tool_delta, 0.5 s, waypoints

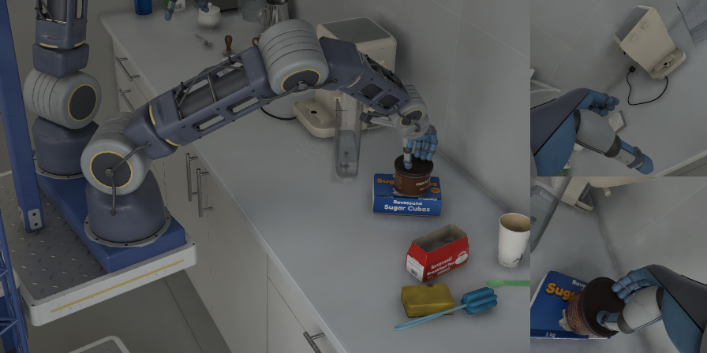R 318 946 1535, 1 100 2, 57 -3 82, 35, tips 13 17 104, 17 64 105, 3 64 105, -10 64 102. L -186 767 1911, 0 100 0, -84 0 -55, 81, tips 13 10 103, 18 -89 104, 3 -89 105, -11 -90 102. Camera 1067, 0 54 84, 100 0 0

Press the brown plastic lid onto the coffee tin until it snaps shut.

R500496490501500500502t498497501i501498500m500499501r500500500 L500500500
